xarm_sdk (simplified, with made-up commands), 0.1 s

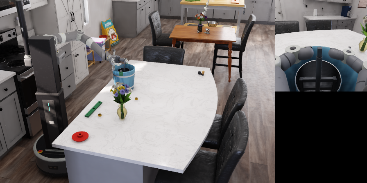R 39 -684 247, -64 -77 0, -77 64 1, 28, tips 0 -27 158, 30 122 160, 0 25 160, -30 121 161. Base. Camera -2401 -1141 1234, 88 12 -46, 13 -99 -1
arm.set_servo_cartesian([38.6, -683.8, 246.8, 110.1, -89.4, -59.8])
arm.set_gripper_position(158)
arm.move_thumb(0.0, -26.9, 157.7)
arm.move_index(30.3, 121.7, 159.8)
arm.move_middle(0.0, 24.7, 160.1)
arm.move_ring(-30.3, 120.6, 160.6)
base.move(0.0, 0.0, 0.0)

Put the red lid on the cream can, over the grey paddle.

arm.set_servo_cartesian([38.7, -684.0, 261.7, 111.4, -89.5, -61.1])
arm.move_thumb(0.0, -26.8, 157.9)
arm.move_index(30.3, 124.2, 157.6)
arm.move_middle(0.0, 24.7, 160.2)
arm.move_ring(-30.3, 125.5, 156.0)
